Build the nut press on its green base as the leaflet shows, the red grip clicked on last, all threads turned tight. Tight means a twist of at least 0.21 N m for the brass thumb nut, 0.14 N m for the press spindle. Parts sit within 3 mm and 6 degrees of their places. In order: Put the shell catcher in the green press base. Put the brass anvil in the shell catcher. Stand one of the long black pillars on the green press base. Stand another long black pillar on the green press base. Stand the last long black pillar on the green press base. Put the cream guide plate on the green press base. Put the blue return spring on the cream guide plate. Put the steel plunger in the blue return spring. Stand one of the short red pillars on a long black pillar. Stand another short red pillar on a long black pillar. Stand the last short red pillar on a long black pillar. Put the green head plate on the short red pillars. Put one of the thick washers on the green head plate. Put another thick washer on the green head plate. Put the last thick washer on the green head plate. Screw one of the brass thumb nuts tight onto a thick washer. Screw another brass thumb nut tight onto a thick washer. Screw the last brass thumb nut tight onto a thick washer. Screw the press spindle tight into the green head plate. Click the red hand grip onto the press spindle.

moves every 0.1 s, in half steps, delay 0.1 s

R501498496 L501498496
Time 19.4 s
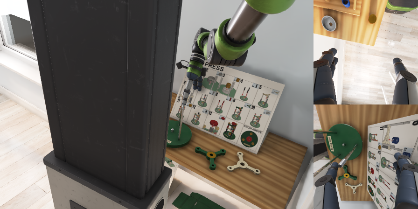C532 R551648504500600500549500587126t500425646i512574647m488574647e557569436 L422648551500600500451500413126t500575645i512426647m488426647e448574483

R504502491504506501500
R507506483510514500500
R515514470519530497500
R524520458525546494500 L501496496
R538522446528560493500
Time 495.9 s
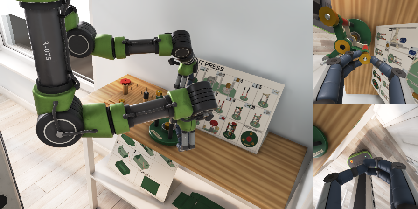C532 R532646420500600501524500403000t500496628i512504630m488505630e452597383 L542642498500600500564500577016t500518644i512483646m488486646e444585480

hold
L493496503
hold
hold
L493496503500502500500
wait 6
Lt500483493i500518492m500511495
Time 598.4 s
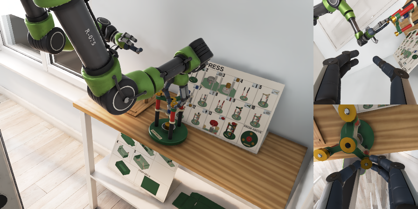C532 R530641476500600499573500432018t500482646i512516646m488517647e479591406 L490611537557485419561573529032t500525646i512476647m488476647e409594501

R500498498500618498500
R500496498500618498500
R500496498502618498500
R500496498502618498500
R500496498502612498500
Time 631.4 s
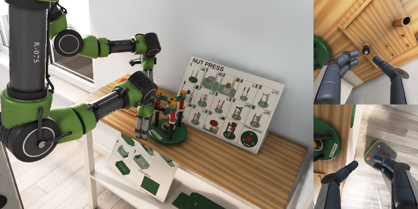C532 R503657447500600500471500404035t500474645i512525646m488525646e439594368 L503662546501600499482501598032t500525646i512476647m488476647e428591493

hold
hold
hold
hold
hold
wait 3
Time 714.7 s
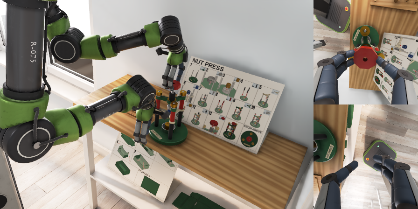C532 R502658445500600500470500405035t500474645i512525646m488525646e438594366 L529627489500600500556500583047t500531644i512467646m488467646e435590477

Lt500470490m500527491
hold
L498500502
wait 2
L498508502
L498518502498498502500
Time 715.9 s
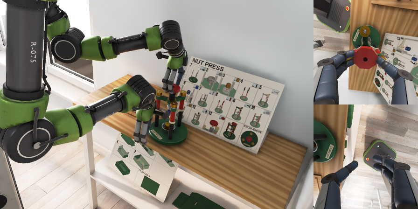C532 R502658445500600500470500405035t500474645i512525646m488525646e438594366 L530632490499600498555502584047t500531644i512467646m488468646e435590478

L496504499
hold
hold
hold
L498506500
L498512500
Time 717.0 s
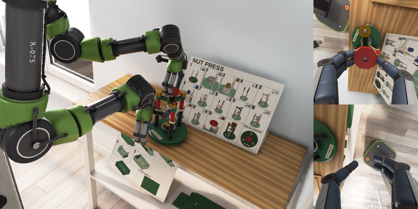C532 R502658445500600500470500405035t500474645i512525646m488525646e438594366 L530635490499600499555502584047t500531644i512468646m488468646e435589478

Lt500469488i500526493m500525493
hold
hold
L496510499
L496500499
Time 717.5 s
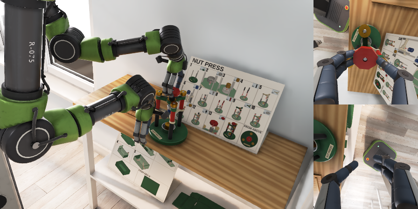C532 R502658445500600500470500405035t500474645i512525646m488525646e438594367 L530636490499600498555502584047t500531644i512467646m488467646e435589478

L496496499
L498492500
hold
L496492499
hold
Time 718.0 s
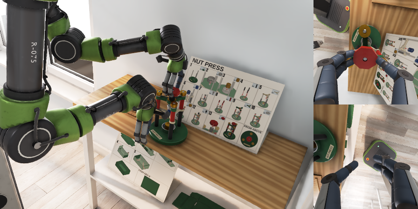C532 R502658445500600500470500405035t500474645i512525646m488525646e438594366 L530635490498600498555502584047t500531644i512467646m488467646e435590478

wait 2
Lt500484496i500514498m500514498
Lt500499500i500501500m500501500
Lt500501500i500499500m500499500
L498494500t500502500i500498500m500498500
Lt500503500i500497500m500497500
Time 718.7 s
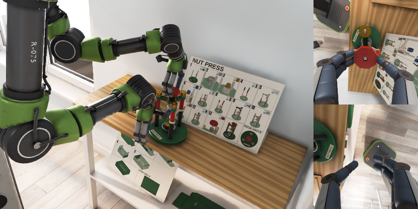C532 R502658445500600500470500405035t500474645i512525646m488525646e438594366 L529635490499600498555502584052t500534644i512465647m488465646e435590478

Lt500508500i500492500m500492500
Lt500514501i500489500m500489500
Lt500511501m500491500
hold
hold
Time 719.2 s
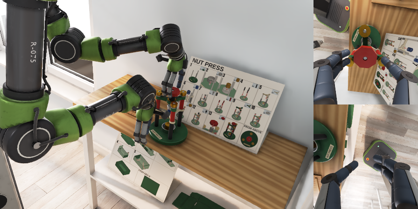C532 R502658445500600500470500405035t500474645i512525646m488525646e438594366 L530635490499600499555502584074t500546645i512455647m488455646e435590478

Lt500501500
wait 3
L496488499
L496472499
L486452500
L470438497
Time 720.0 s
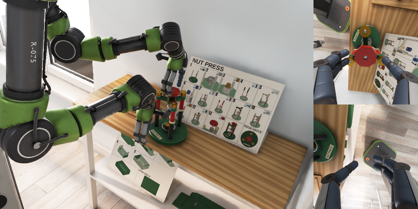C532 R502658445500600500470500405035t500474645i512525646m488525646e438594366 L529632490499600499555502584076t500547645i512454647m488454646e435590478

L442438496
L412450492
L390466493
L378476490
L382484491
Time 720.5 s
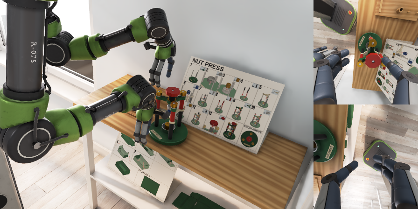C532 R502658445500600500470500405035t500474645i512525646m488525646e438594366 L515622488499600499555502584076t500547645i512454647m488454646e426593478

L392488493
L414490493
L436492495
L460496497
L478498498
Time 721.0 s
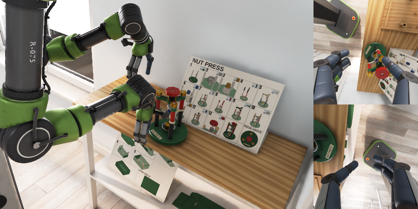C532 R502658445500600500470500405035t500474645i512525646m488525646e438594367 L496620487499600499555502584076t500547645i512454647m488454646e408597478

hold
hold
hold
hold
hold
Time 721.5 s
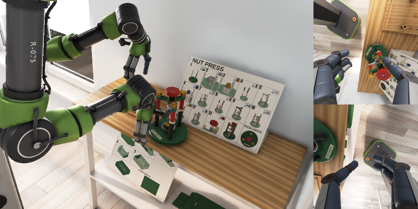C532 R502658445500600500470500405035t500474645i512525646m488525646e438594367 L495620487499600498555502584076t500547645i512454647m488454646e406597478

hold
hold
hold
hold
hold
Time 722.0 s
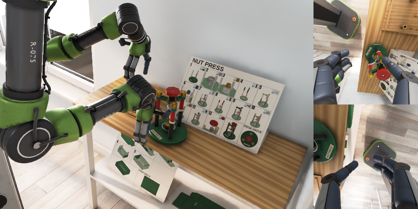C532 R502658445500600500470500405035t500474645i512525646m488525646e438594367 L495620487499600498555502584076t500547645i512454647m488454646e406597478

done
